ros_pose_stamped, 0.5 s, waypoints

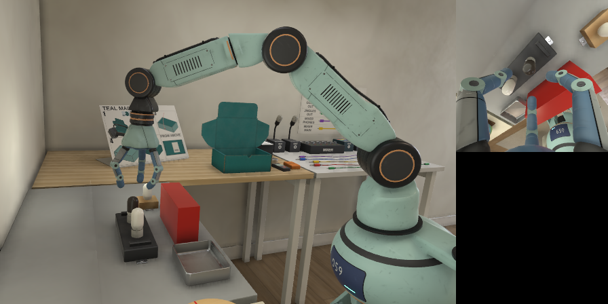R 564 -179 142, 4 2 -100, -92 -38 -4, 61, tips 0 -45 147, 30 17 147, -30 17 146. Camera 570 685 412, -26 -94 -20, -96 26 7
pose: {position: {x: 0.5638, y: -0.1792, z: 0.1422}, orientation: {x: -0.831, y: 0.556, z: -0.008, w: 0.020}}
gripper: {position: 0.0607}
thumb: {thumb_x: 0.0000, thumb_y: -0.0453, thumb_z: 0.1469}
index: {index_x: 0.0303, index_y: 0.0175, index_z: 0.1469}
middle: {middle_x: -0.0302, middle_y: 0.0173, middle_z: 0.1465}

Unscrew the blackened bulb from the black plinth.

pose: {position: {x: 0.5782, y: -0.1794, z: 0.1290}, orientation: {x: -0.674, y: 0.739, z: 0.000, w: 0.004}}
gripper: {position: 0.0488}
thumb: {thumb_x: 0.0000, thumb_y: -0.0353, thumb_z: 0.1466}
index: {index_x: 0.0299, index_y: 0.0174, index_z: 0.1468}
middle: {middle_x: -0.0302, middle_y: 0.0174, middle_z: 0.1463}
